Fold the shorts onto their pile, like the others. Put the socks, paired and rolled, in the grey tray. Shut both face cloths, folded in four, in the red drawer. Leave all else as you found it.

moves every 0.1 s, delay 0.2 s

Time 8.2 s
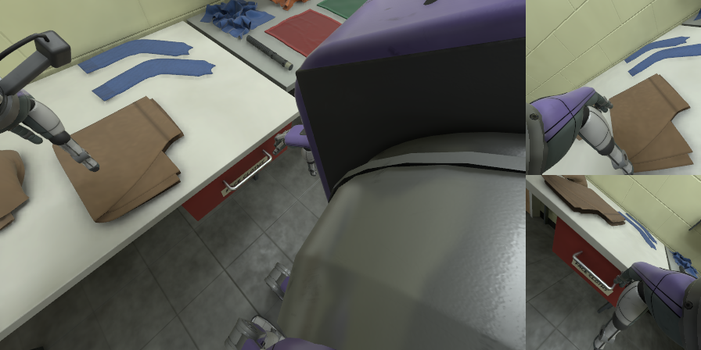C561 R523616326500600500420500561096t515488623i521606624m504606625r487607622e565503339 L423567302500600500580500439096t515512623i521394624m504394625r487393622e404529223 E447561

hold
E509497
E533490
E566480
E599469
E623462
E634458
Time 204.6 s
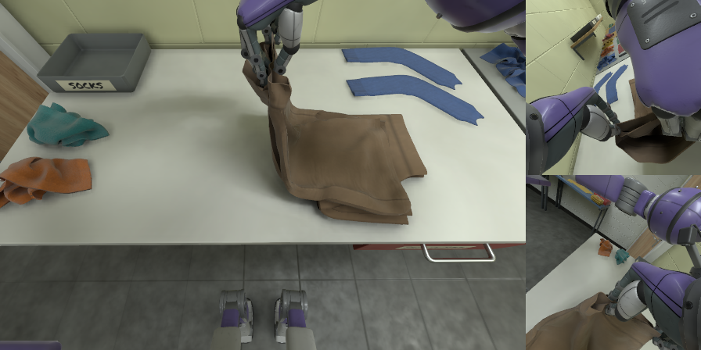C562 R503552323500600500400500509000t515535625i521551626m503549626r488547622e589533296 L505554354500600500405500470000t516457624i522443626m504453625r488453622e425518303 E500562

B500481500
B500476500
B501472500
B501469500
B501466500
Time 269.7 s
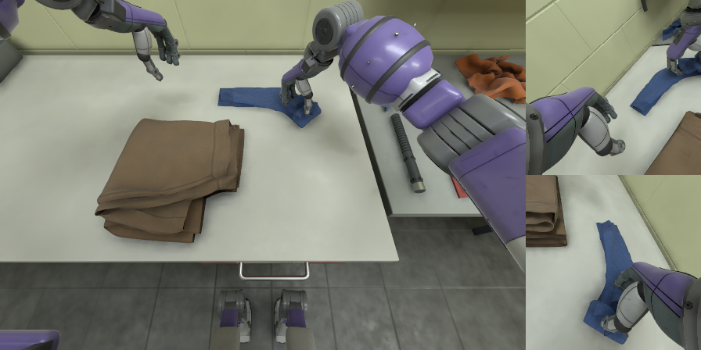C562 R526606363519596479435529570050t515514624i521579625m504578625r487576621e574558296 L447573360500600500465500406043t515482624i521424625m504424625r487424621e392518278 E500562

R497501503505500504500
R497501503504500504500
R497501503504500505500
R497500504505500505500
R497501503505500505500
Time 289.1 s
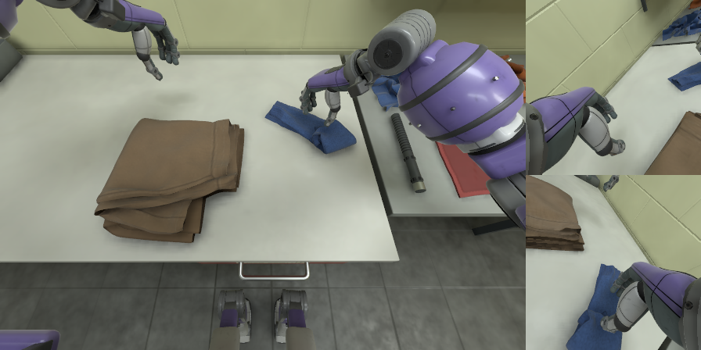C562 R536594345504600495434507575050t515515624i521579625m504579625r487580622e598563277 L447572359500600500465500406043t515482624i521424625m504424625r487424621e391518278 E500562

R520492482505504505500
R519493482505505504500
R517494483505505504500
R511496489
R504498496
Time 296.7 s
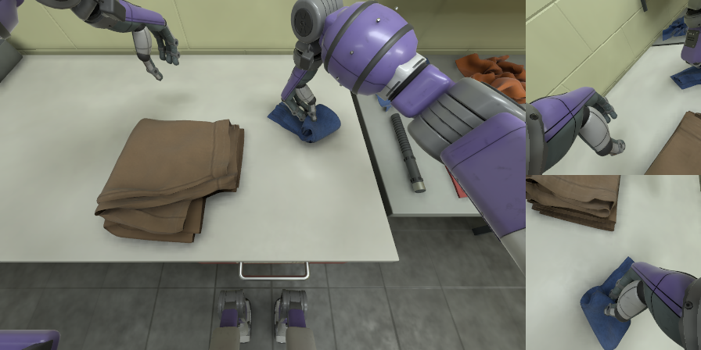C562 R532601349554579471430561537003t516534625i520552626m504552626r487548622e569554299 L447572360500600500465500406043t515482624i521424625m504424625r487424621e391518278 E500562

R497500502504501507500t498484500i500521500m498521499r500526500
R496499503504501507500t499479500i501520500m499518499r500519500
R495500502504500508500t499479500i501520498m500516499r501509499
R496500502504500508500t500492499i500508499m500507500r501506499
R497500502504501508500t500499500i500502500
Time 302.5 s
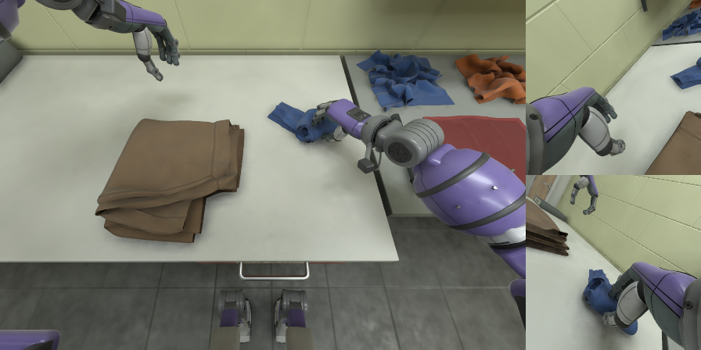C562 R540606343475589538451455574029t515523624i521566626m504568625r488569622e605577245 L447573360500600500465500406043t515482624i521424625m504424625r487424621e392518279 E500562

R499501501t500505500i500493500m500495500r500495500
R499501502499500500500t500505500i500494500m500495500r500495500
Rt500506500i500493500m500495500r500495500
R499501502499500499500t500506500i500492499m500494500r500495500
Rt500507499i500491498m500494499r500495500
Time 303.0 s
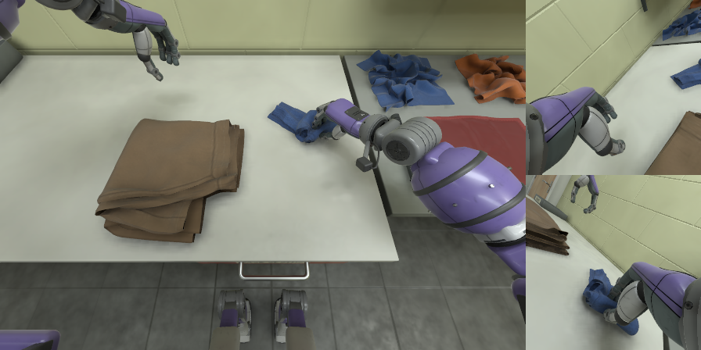C562 R540607344475590536450456575016t515528625i521558626m504561626r488561622e605577246 L447573360500600500465500406043t515482624i521424625m504424625r487424621e392518279 E500562

R499501501t500508499i500491497m500494499r500495500
R499502501t500504499i499495498m500494499r500495500
Ri499496499m500494500r500494500
R499500501499500499500i499497499m500494499r500494500
R497494504494499496500m500493499r500495500
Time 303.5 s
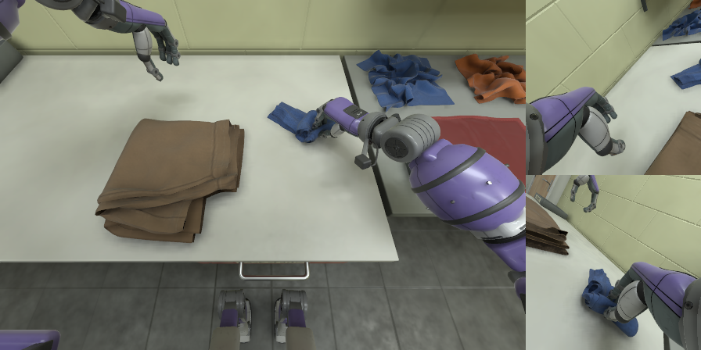C562 R539607344476590536450457575009t515529626i522553626m504554626r488554622e604578247 L447573360500600500465500406043t515482624i521424625m504424625r487424621e392518279 E500562

R495488506490497493500t502521494i499488496m500494497
R495484507488496492500t504537486i498482492m501491495
R495484507488496491500t506548477i497476487m501488492
R494486506489495491500
R493490506490493492500i497475487
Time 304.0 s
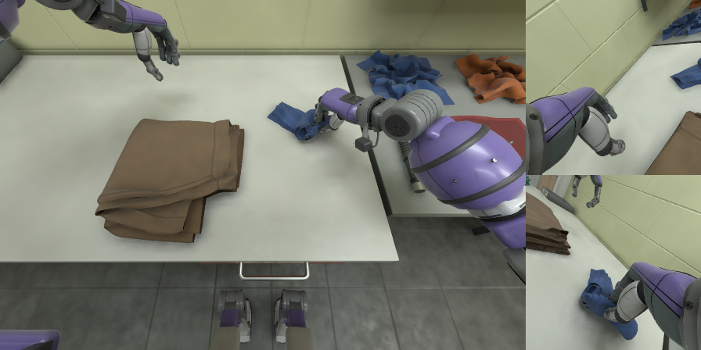C562 R538603346483596523444471578006t515529626i521550625m504550626r488547622e603575256 L447573360500600500465500406043t515482624i521424625m504424625r487424621e392518278 E500562

R492492506490492492500
R493492507491492491500t505546477
R493492507491492491500i497474486
R492493506491493492500i497473486m498486492
R491496506491493491500
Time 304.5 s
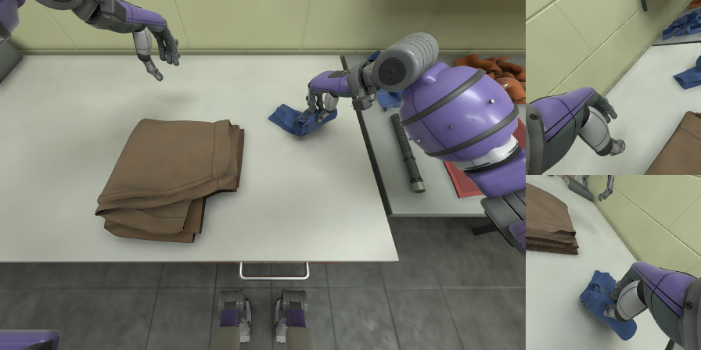C562 R535597348498600503432496573005t516531625i521551626m507550626r488548622e597569273 L447573360500600500465500406043t515482624i521424625m504424625r487424621e392518279 E500562

R490500507492492490500
R489501508492492490500
R489501507492493490500t505546476
R489501507492493489500
R489501507492492489500
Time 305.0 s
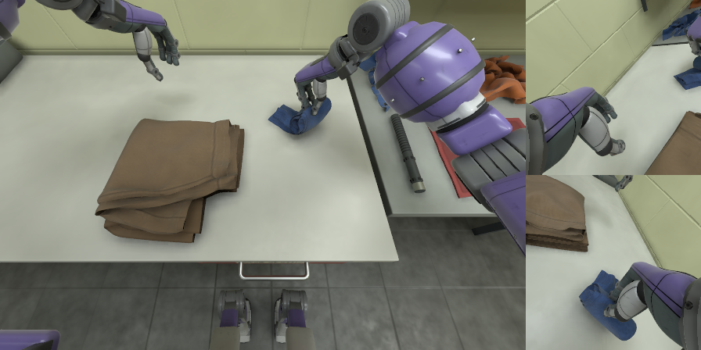C562 R531596351515598488424519562004t516531626i521551626m505550626r488548622e586562287 L447573360500600500465500406043t515482624i521424625m504424625r487424621e392518279 E500562

R489504507493493489500
R489507507494494489500t504546476
R489509506494495488500
R489508506494495488500
R489508506494494489500
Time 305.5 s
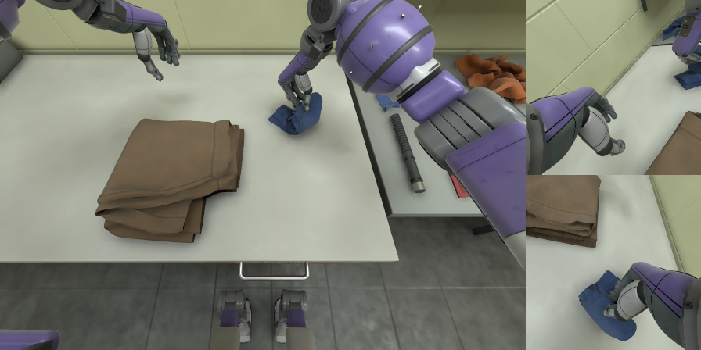C562 R526597355536590478423543547004t517531626i521551626m505549625r488547622e570556298 L447573360500600500465500406043t515482624i521424625m504424625r487424621e392518279 E500562

R490508505494495490500
R494505503496497493500
hold
hold
hold
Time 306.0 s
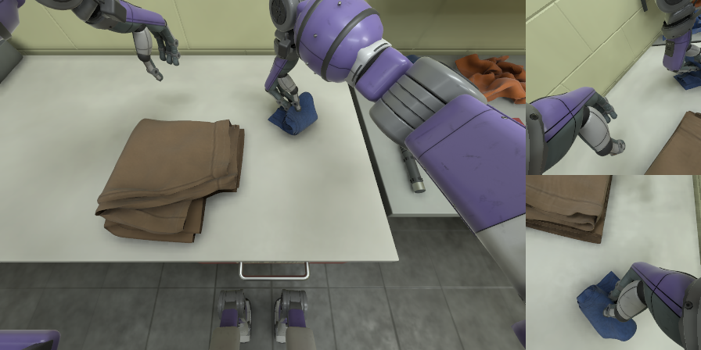C562 R521601357554579472429561535004t517531626i521551626m505549625r488547622e553549303 L447573360500600500465500406043t515482624i521424625m504424625r487424621e392518278 E500562

hold
R498500502502500503500t503544478i497475487m500489493r500501500
R496500503504501507500t501528489i499490495m500500498r499508501
R496500503505502508500t498501498i500513500m498516501r499519501
R497499503504502508500t497484499i500526500m498526501r500525500
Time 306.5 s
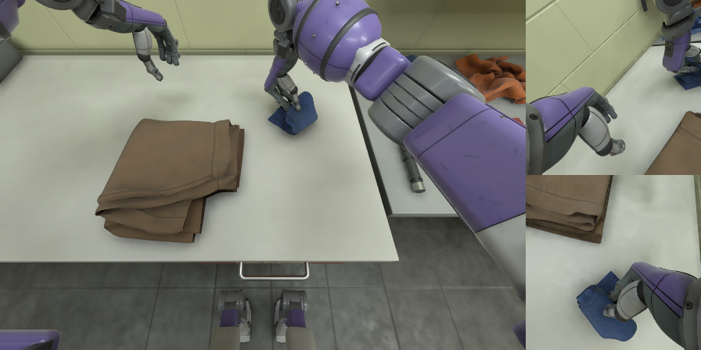C562 R521601358554580473428560536004t517531626i521551626m506549625r488547622e554550303 L447573360500600500465500406043t515482624i521424625m504424625r487424621e392518279 E500562

R496499503504501508500t498480500i499525499m498523500
R496500503504501509500t499481499i499519498m499516499r501509499
R496501502505501509500t500494499i500506499m499506499r500507499
R497500503505501508500i501500500m500501500
R496500503504501508500t500502500i500498500
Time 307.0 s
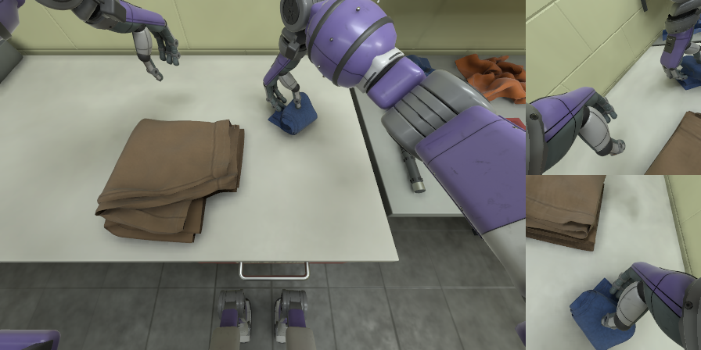C562 R518601359540589479421545542047t515516625i521578625m504577625r487573622e560553301 L447573360500600500465500406043t515482624i521424625m504424625r487424621e392518279 E500562

R496500503504502508500i500498500
R496500503504502508500
R497500503504501509500
R497500503505501509500
R496500502504501508500
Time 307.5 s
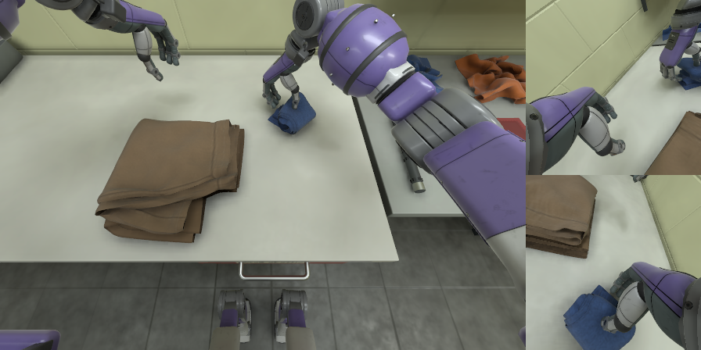C562 R516601361525596486417529547048t515515624i521578625m504578625r487578622e565558298 L447573360500600500465500406043t515482624i521424625m504424625r487424621e392518279 E500562

R497500501502501504500
hold
hold
Rt500501501
Rt500500501i500501501m500501500r500501500
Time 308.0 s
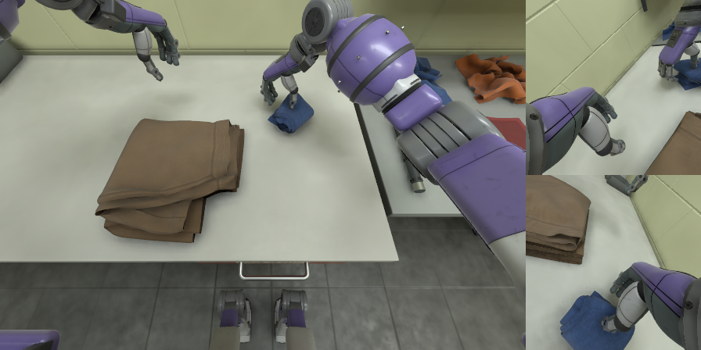C562 R514601363515598491415518550047t515515624i521577625m504578625r487578622e568561296 L447573360500600500465500406043t515482624i521424625m504424625r487424621e392518279 E500562

R501493500502501503500t500497501i500503501m500503500r500503500
R501482500504503506500t500497500i500503500e513499498
R501475500504504507500
R501473500505505508500t500500499
R507478495505505508500t500497500i500504500m500503500r500504500
R519486488505505507500t500497500
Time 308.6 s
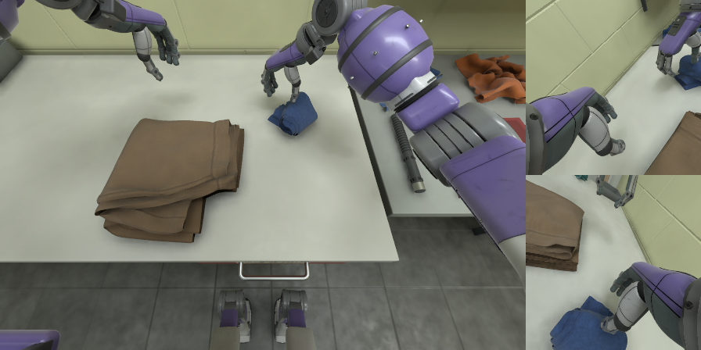C562 R514593363507600496416508554053t515513625i521580625m504581625r487581622e572560295 L447572360500600500465500406043t515482624i521424625m504424625r487424621e391518279 E500562

R528491483505505508500
R530493481505504508500
R529492481505504507500
R529492481505505507500
R521495486504503505500
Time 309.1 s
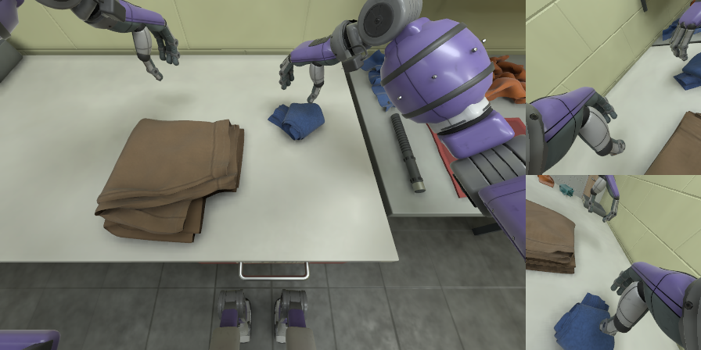C562 R525586356492600506422490561059t515510625i521584625m504583625r487584622e587565285 L447572360500600500465500406043t515482624i521424625m504424625r487424621e391518278 E500562

R510498493502501503500
hold
hold
hold
hold
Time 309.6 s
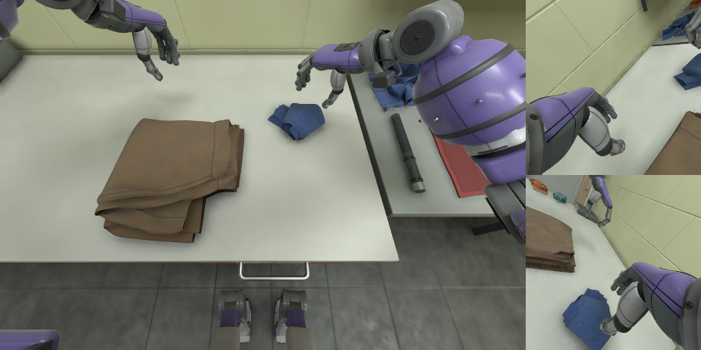C562 R532584351486598512425482564059t515510625i521584625m504583625r487585622e597567274 L447573360500600500465500406043t515482624i521424625m504424625r487424621e392518278 E500562

hold
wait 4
R502506496503503503500t500503500i500497500m500497500r500497500
R503512491506505507500t500505500m500499500r500496500
R504515487507505508500t501516498i500491499m500496499
R504515487507505508500t500502500i500499500m500499500
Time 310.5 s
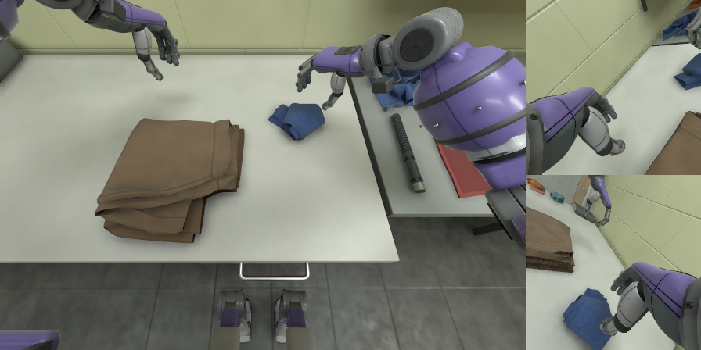C562 R532586350484598515427478565056t515511625i521583625m504582625r487583622e598568273 L447573360500600500465500406043t515482624i521424625m504424625r487424621e392518278 E500562

R503515489507505508500t501511498i500492499m500494499
R503516490507505507500t500493501i500502501m500500501
R502517493506504505500
R500518497504502503500
R499519500502501502500
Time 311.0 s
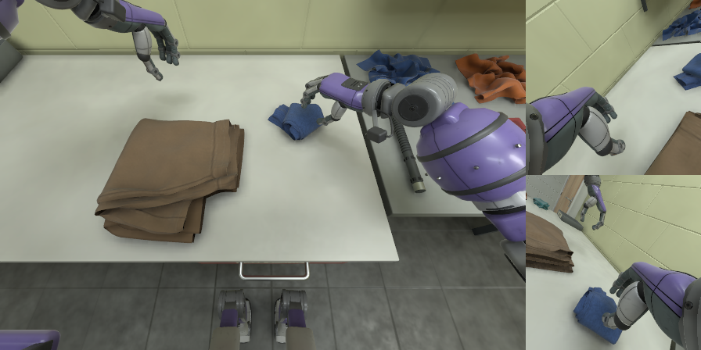C562 R533594345473592529438460567044t515519624i521577625m504579625r487581622e603575256 L447572360500600500465500406043t515482624i521424625m504424625r487424621e391518278 E500562

R499519501502501502500
R500520501502501502500
R499518500502500502500
R499512500
hold
